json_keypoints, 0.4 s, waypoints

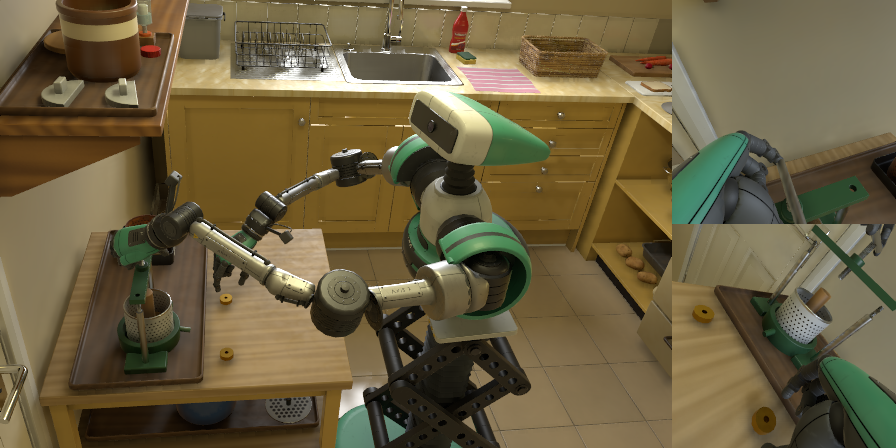R 532 -121 56, 11 6 -99, 85 52 13, 33, tips 15 14 125, 15 80 125, 6 43 75, -10 40 66, -21 39 59. L 717 16 258, 2 -53 -85, -100 -4 0, 60, tips 16 6 125, 16 -93 126, 7 -45 63, -10 -43 56, -22 -42 51. Base. Camera 492 1120 1078, -14 -82 -56, -99 12 8
{"right": {"points": [518.4, -128.0, 175.0, 509.4, -134.2, 52.6, 554.4, -106.8, 59.4], "thumb": [15.1, 13.6, 124.6], "index": [15.3, 80.3, 125.3], "middle": [6.4, 43.3, 74.7], "ring": [-10.0, 40.0, 66.3], "little": [-21.0, 38.8, 59.3]}, "left": {"points": [714.4, 80.0, 359.5, 676.8, 14.9, 257.8, 756.3, 17.7, 257.8], "thumb": [15.7, 5.7, 124.6], "index": [15.6, -93.2, 125.9], "middle": [6.7, -44.7, 62.5], "ring": [-10.4, -43.1, 55.6], "little": [-22.0, -41.7, 51.0]}, "base": [0.0, 0.0, 0.000]}

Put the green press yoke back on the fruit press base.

{"right": {"points": [518.0, -127.9, 175.3, 509.1, -134.1, 52.9, 553.9, -106.8, 59.7], "thumb": [14.9, 13.5, 124.9], "index": [15.3, 80.4, 125.3], "ring": [-10.1, 39.9, 66.5], "little": [-20.7, 38.8, 59.3]}, "left": {"points": [713.8, 80.7, 356.0, 683.6, 15.8, 254.3, 748.5, 18.0, 254.3], "thumb": [18.3, -29.3, 125.6], "index": [17.9, -55.3, 122.7], "middle": [6.7, -44.7, 62.4], "ring": [-10.6, -43.4, 55.3], "little": [-21.3, -41.0, 51.2]}, "base": [0.1, 0.1, 0.000]}
